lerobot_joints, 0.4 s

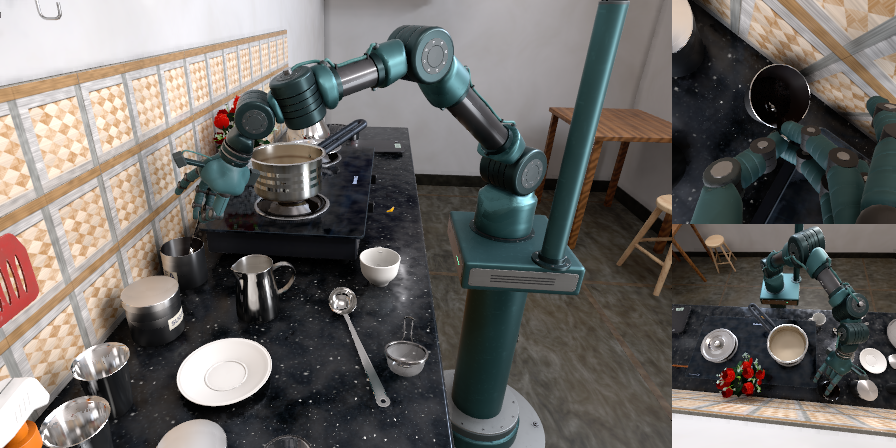R joints -36 45 67 25 40 67, 727 367 159, 52 -2 -85, 52 -78 34, 0, tips 0 -6 143, 35 78 145, 12 5 147, -12 1 146, -35 78 145. Camera 361 1170 545, 10 -89 -44, -99 -11 0
{"j1.pos": -35.8, "j2.pos": 44.5, "j3.pos": 67.1, "j4.pos": 24.9, "j5.pos": 40.0, "j6.pos": 66.6, "grip.pos": 0, "thumb_x.pos": 0.0, "thumb_y.pos": -5.9, "thumb_z.pos": 143.4, "index_x.pos": 34.5, "index_y.pos": 77.5, "index_z.pos": 145.3, "middle_x.pos": 11.5, "middle_y.pos": 5.4, "middle_z.pos": 146.9, "ring_x.pos": -11.5, "ring_y.pos": 1.5, "ring_z.pos": 146.2, "little_x.pos": -34.5, "little_y.pos": 77.6, "little_z.pos": 145.1}

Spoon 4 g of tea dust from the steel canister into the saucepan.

{"j1.pos": -36.3, "j2.pos": 44.7, "j3.pos": 72.8, "j4.pos": 24.4, "j5.pos": 32.3, "j6.pos": 69.7, "grip.pos": 0, "thumb_x.pos": 0.0, "thumb_y.pos": 1.9, "thumb_z.pos": 139.6, "index_x.pos": 34.5, "index_y.pos": 76.8, "index_z.pos": 145.4, "middle_x.pos": 11.5, "middle_y.pos": -1.2, "middle_z.pos": 144.2, "ring_x.pos": -11.5, "ring_y.pos": -5.5, "ring_z.pos": 143.1, "little_x.pos": -34.5, "little_y.pos": 77.2, "little_z.pos": 145.0}
